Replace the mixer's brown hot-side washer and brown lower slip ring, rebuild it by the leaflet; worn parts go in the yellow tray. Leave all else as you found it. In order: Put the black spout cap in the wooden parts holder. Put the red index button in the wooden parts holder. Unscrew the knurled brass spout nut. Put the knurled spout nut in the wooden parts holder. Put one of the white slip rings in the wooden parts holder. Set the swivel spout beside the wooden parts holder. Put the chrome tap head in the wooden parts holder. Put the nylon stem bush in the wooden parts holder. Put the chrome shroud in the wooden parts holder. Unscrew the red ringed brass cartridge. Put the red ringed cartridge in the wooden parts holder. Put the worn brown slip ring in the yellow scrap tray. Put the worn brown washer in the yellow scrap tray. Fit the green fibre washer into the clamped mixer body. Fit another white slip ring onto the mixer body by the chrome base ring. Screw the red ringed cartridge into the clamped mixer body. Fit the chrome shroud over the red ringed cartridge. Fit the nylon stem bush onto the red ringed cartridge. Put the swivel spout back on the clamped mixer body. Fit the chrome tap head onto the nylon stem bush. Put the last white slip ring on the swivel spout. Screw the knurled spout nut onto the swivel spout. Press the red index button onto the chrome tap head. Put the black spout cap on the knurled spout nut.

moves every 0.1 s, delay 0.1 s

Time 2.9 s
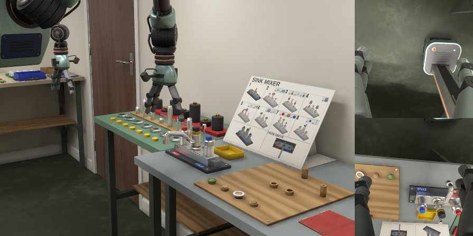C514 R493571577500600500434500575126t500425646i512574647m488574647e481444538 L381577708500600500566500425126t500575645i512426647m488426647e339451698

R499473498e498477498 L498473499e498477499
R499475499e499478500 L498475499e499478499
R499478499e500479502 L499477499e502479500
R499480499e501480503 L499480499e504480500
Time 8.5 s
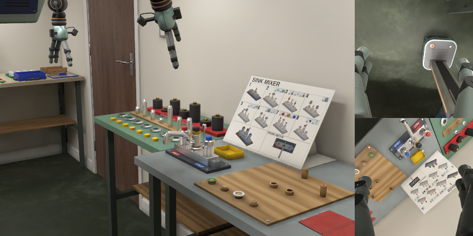C514 R497526586517590541492460591126t500425646i512574647m488574647e474466484 L381549708500600500566500425126t500575645i512426647m488426647e339423698

R483496490493480505500e498529501
R501509494497487499500e496543504
R515518496499494495500
R519522497499499494500
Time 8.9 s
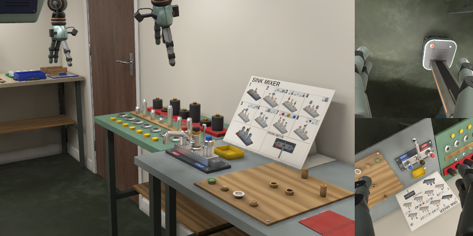C514 R496529584508592537474466590126t500425646i512574647m488574647e472481485 L380549708500600500566500425126t500575645i512426647m488426647e339423698

R517524497498501494500
R514525497498501494500
R511525496497501495500
R508526496496501496500
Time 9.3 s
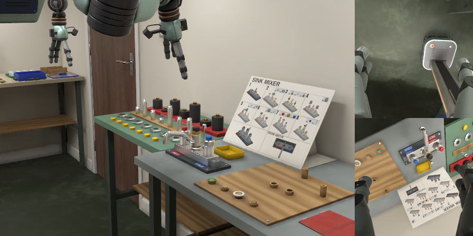C514 R503540583515593534472471591126t500425646i512574647m488574647e466501490 L381549708500600500566500425126t500575645i512426647m488426647e339423698

R505525497496502497500
R503526497496502498500
R500527497495502499500
R497526498495501500500
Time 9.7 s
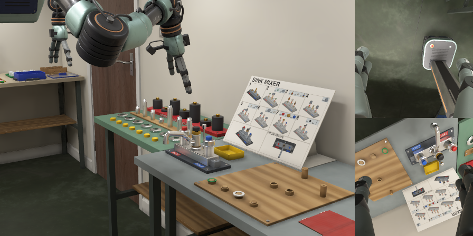C514 R505552582519594528474477594126t500425646i512574647m488574647e459516497 L381549708500600500566500425126t500575645i512426647m488426647e339423698

R494525499495501501500
R492524499494501501500
R490523499494501502500
R489522500494501502500
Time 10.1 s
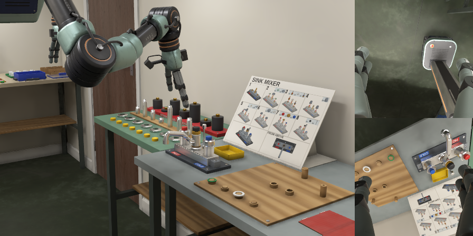C514 R502562582517596520475484596126t500425646i512574647m488574647e450528506 L380549708500600500566500425126t500575645i512426647m488426647e340423698

R487521500495501503500
R486519500495501503500
R485517500495501503500
R485516501495500504500
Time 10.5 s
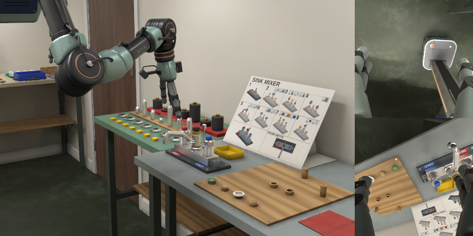C514 R497571582513598513477491597126t500425646i512574647m488574647e441535515 L380549708500600500566500425126t500575645i512426647m488426647e340423698

R485514502495500504500
R485513503496500504500
R485511502496500504500
R486510502497500503500
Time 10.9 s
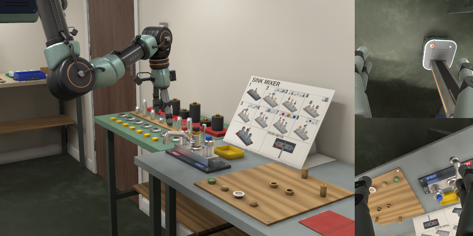C514 R490577583507600506477496597126t500425646i512574647m488574647e435540522 L380549708500600500566500425126t500575645i512426647m488426647e340423698

R487508502497499503500
R487507501497499503500
R489506501498500503500
R491505501498500502500
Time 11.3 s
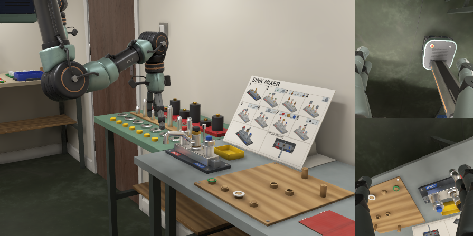C514 R485581584502600502477499597126t500425646i512574647m488574647e430542527 L380549708500600500566500425126t500575645i512426647m488426647e340423698

R493503501498500502500
R494502501
R495501500500500501500
hold
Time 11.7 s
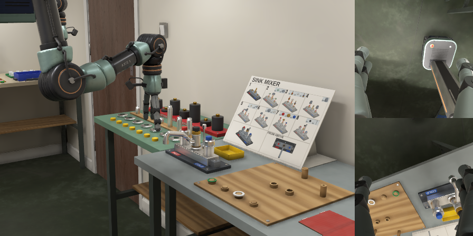C514 R483582585500600500477500597126t500425646i512574647m488574647e427542530 L380549708500600500566500425126t500575645i512426647m488426647e340423698

hold
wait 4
R499499498
hold
hold
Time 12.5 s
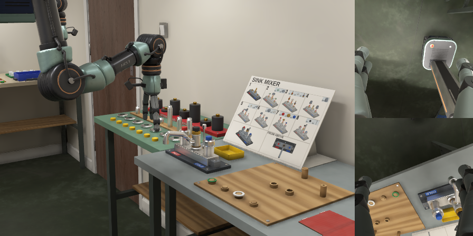C514 R482582584500600500477500597126t500425646i512574647m488574647e427542529 L380549708500600500566500425126t500575645i512426647m488426647e340423698

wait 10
Rt500508500i500492500m500492500
Rt500512500i500488500m500488500
Rt500511500i500489500m500489500
Rt500509499i500490499m500490499
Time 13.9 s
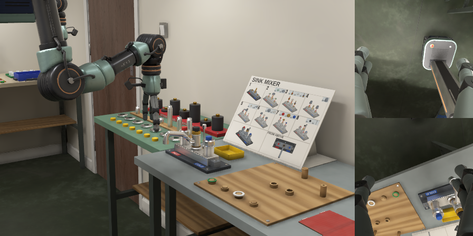C514 R482582584500600500477500597112t500435646i512564647m488564647e427542529 L380549708500600500566500425126t500575645i512426647m488426647e340423698

Rt500507500i500489500m500489500
Rt500506500i500489500m500489500
Rt500506500i500488500m500488500
Rt500507500i500489497m500489497
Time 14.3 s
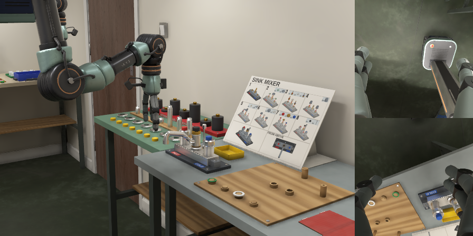C514 R482582584500600500477500597091t500443646i512551647m488551647e427542529 L380549708500600500566500425126t500575645i512426647m488426647e340423698

Rt500507500i500489492m500489492
Rt500508500i500487485m500487485
Rt500509497i500488487m500488487
Rt500509493i500489492m500489492
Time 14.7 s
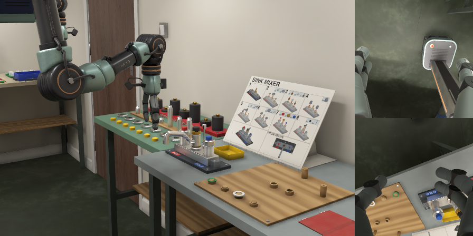C514 R482582584500600500477500597065t500452646i512534636m488534636e427542529 L380549708500600500566500425126t500575645i512426647m488426647e340423698

Rt500509490i500497497m500497497
Rt500512486i500496499m500496499
Rt500511490i500497500m500497500
Rt500508494i500497500m500497500
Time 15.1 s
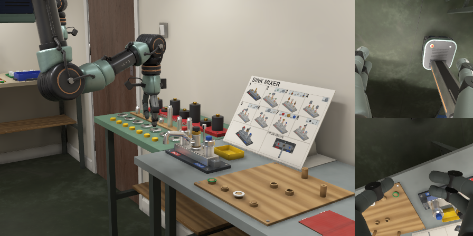C514 R482582584500600500477500597043t500467633i512527631m488527631e427542529 L380549708500600500566500425126t500575645i512426647m488426647e340423698

Rt500504500i500499500m500499500
Rt500501503i500494498m500494498
Rt500494502i500499500m500499500
Rt500504498i500499500m500499500
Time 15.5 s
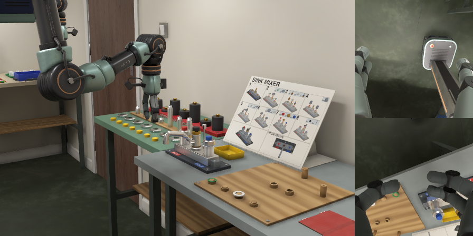C514 R482582584500600500477500597034t500471631i512523630m488523630e427542529 L380549708500600500566500425126t500575645i512426647m488426647e340423698

Rt500503498i500502501m500502501
hold
hold
Ri500501500m500501500 B503498503
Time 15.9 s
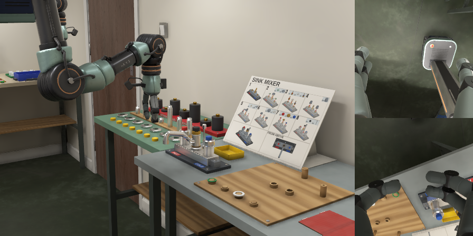C514 R482582584500600500477500597034t500473630i512524631m488524631e427542529 L380549708500600500566500425126t500575645i512426647m488426647e340423698

B511492513
B522483528
B534475541
B543468551
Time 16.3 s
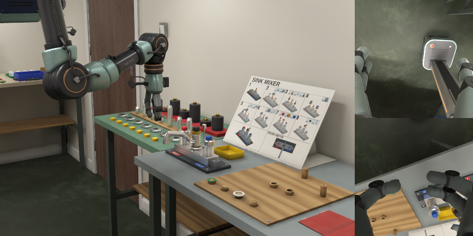C514 R487581591501600501471500596034t500473630i512525631m488525631e440542535 L379549709500600500570500429126t500575645i512426647m488426647e341423697

R506502500499500501500 B549464558
B550464559
B548466556
B542470551
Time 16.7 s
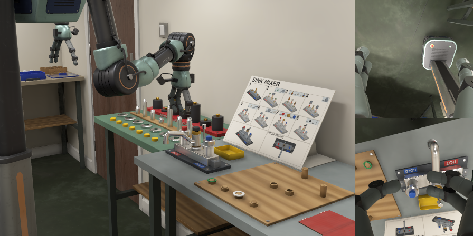C514 R511582615500600500456500590034t500473630i512525631m488525631e472542553 L384549714499600500581500441126t500575645i512426647m488426647e346423695

B533476542
B523484529
B511492514
hold
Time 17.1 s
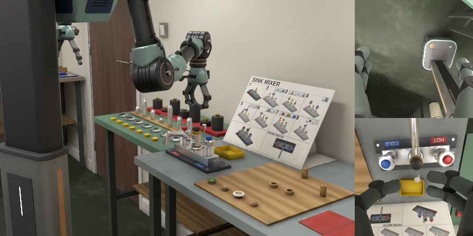C514 R520582634500600499446500584034t500473630i512525631m488525631e486542564 L384549717500600500587500451126t500575645i512426647m488426647e347423694

hold
hold
hold
hold
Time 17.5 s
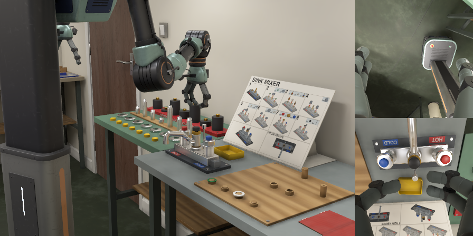C514 R519581632500600500446500584034t500473630i512525631m488525631e485542564 L382549716500600500587500451126t500575645i512426647m488426647e347423694

hold
hold
hold
hold
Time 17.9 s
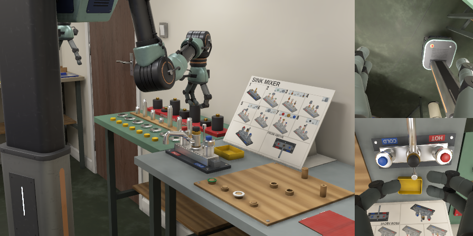C514 R520582634500600500446500584034t500473630i512525631m488525631e486542564 L383549717500600500587500451126t500575645i512426647m488426647e347423694

hold
R498507500
R498515501500499500500
R498517501
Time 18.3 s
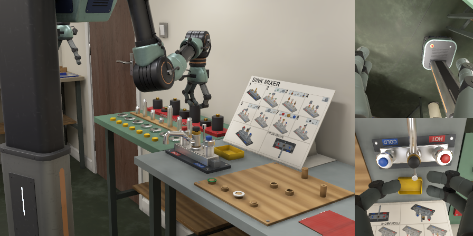C514 R519584633500600500446500584034t500473630i512525631m488525631e484543564 L383549717500600500587500451126t500575645i512426647m488426647e347423694

R499513500
R499508499
hold
R499499499
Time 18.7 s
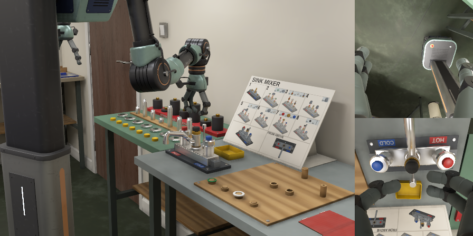C514 R519589634500600500445500584034t500473630i512525631m488525631e482543564 L383549717500600500587500451126t500575645i512426647m488426647e347423694

hold
hold
hold
R500501496
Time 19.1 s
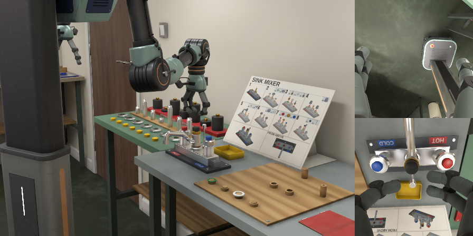C514 R518589634500600500445500584034t500473630i512525631m488525631e482543564 L383549717500600500587500451126t500575645i512426647m488426647e347423694

R500504493
R500510494
R500517497
R500523498
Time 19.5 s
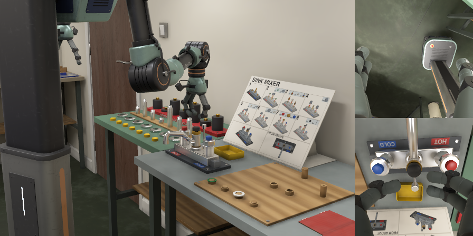C514 R519593632500600500445500584034t500473630i512525631m488525631e482543562 L383549717500600500587500451126t500575645i512426647m488426647e347423694

R500524499
R500521499
R500515499
R500507499
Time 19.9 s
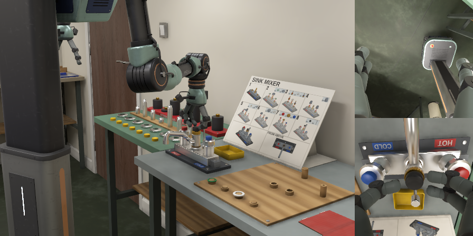C514 R518602632500600499445500584034t500473630i512525631m488525631e480543562 L383549717500600500587500451126t500575645i512426647m488426647e347423694

hold
hold
R500500499t500505500i500496500m500496500
Rt500506500i500495500m500495500
Ri500495500m500495500
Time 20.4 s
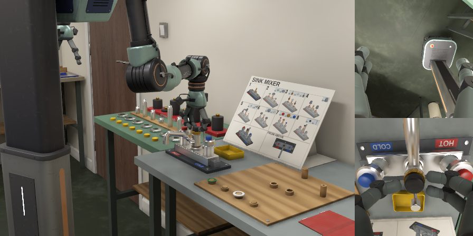C514 R519603632500600500445500584028t500477630i512522631m488522631e480543563 L383549717500600500587500451126t500575645i512426647m488426647e347423694

Rt500503500i500495500m500495500
Rt500502500i500495500m500495500
Rt500497500i500495500m500495500
Ri500495500m500495500
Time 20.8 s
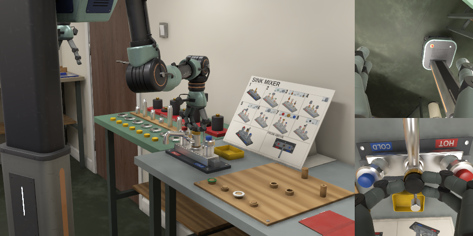C514 R519603632500600500445500584021t500479630i512517631m488517631e480543563 L383549717500600500587500451126t500575645i512426647m488426647e347423694

Rt500509495i500493496m500493496
R501500498t500519489i500486492m500486492
Rt500525483i500481487m500481487
Rt500522486i500482488m500481488
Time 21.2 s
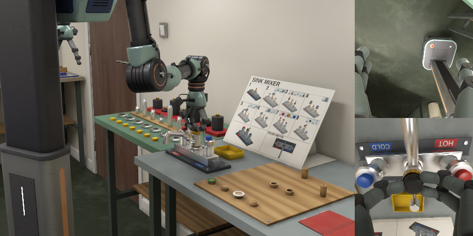C514 R519603632500600500445500584019t500480629i512516631m488516631e480543562 L383549717500600500587500451126t500575645i512426647m488426647e347423694

R500499498t500521488i500481489m500481489
R500497499t500519490i500483490m500482490
R500494499t500520488i500482489m500481489
R500493498i500481488m500480487
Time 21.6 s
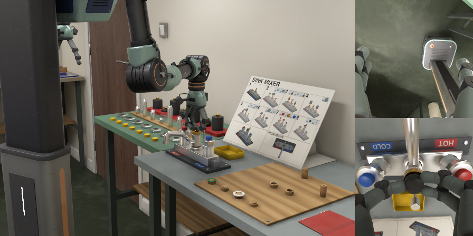C514 R518602632500600500445500584018t500481629i512516631m488517631e480543562 L383549717500600500587500451126t500575645i512426647m488426647e347423694

R500492499t500521487i500480488
R500492499i500480487m500479487
R500492499t500522486i500479487m500479486
R500491498
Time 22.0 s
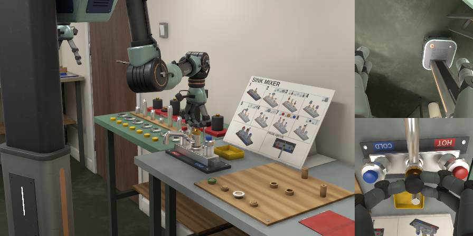C514 R519599632500600500445500584018t500481629i512516631m488517631e481543562 L383549717500600500587500451126t500575645i512426647m488426647e347423694

R501489496i500479486
R505490488t500523485i500478486m500478485
R510494478
R516500465
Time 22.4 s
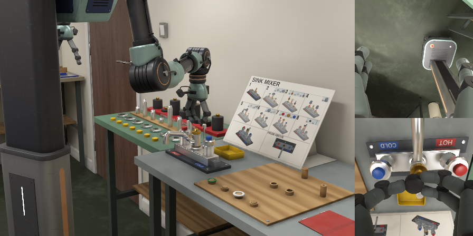C514 R521595628500600500445501584018t500481629i512516631m488517631e485542557 L383549717500600500587500451126t500575645i512426647m488426647e347423694

R519507457
R521512453
R522515453
R521517453
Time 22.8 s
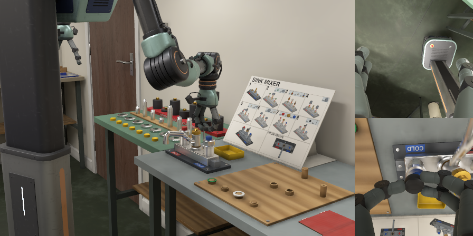C514 R529600609500600500445500584018t500481629i512516631m488517631e498532537 L383549717500600500587500451126t500575645i512426647m488426647e347423694

R521518454
R520519455
R520521456
R519522457
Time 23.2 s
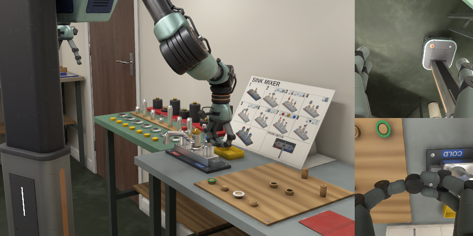C514 R539609590500600500445500584018t500481629i512516631m488516631e508519524 L383549717500600500587500451126t500575645i512426647m488426647e347423694

R519524456
R518526458
R517528461
R513527470
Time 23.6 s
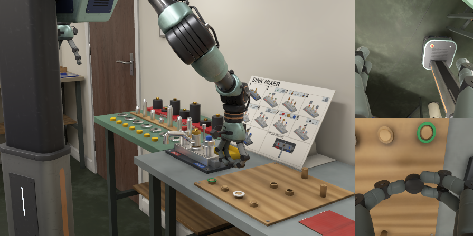C514 R547620573500600500445500584018t500481629i512516631m488516631e510515520 L383549717500600500587500451126t500575645i512426647m488426647e347423694

R509525478
R505521488i500478485m500477484
R501515495
R499507499
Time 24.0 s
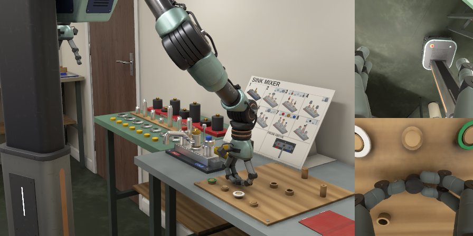C514 R550629567500600500445500584018t500481629i512516631m488516631e507519524 L383549717500600500587500451126t500575645i512426647m488426647e348423694

hold
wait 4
R499500500
hold
hold
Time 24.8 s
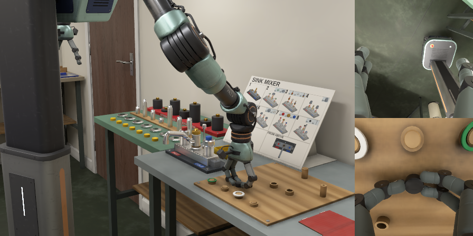C514 R549630567500600500445500584018t500481629i512516631m488516631e507520524 L383549717500600500587500451126t500575645i512426647m488426647e348423694

Rt500518490i500482489m500482489
R499501500t500507497i500493497m500493497
Rt500499500i500501500m500501500
R499500499t500498500i500502500m500502500
R499499499t500497500i500504500m500504500
R499497499t500496499i500505500m500505500
